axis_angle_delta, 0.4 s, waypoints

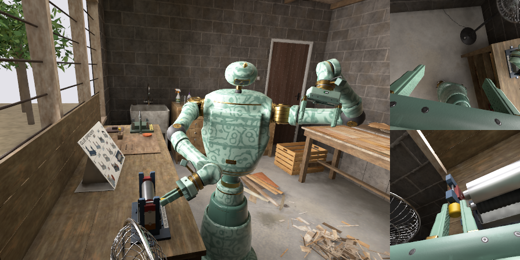R 654 -197 151, 55 -73 -41, -84 -48 -26, 20. L 377 331 442, 40 -13 -91, 5 -99 16, 110. Base. Camera 1296 69 616, -93 -23 -27, -25 97 4

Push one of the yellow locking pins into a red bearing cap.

right position: 0.6 -1.3 -0.1; rotation: -0.73 0.01 -0.69 0.5; gripper: 0.0
left position: 0.2 -0.2 0.0; rotation: 0.85 0.52 -0.04 0.1
base: 0.0 0.0 0.0
